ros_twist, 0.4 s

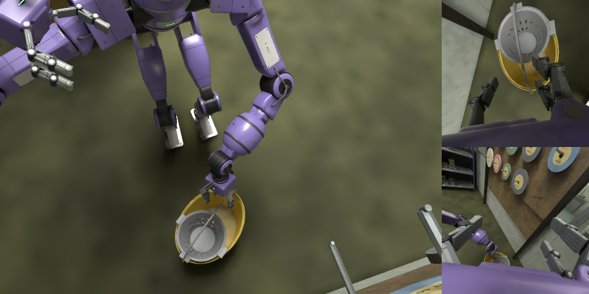R 397 -197 1302, 62 72 -32, 78 -61 13, 128. L 577 12 482, 33 -10 -94, -80 -56 -22, 80. Camera 874 -89 1872, -35 12 -93, 31 95 0

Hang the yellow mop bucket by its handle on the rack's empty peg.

right_twist: {linear: {x: 0.000, y: 0.000, z: 0.000}, angular: {x: 0.00, y: 0.00, z: 0.00}}
right_gripper: {position: 0.128}
left_twist: {linear: {x: -0.012, y: 0.000, z: -0.117}, angular: {x: -0.07, y: -0.01, z: -0.02}}
left_gripper: {position: 0.070}
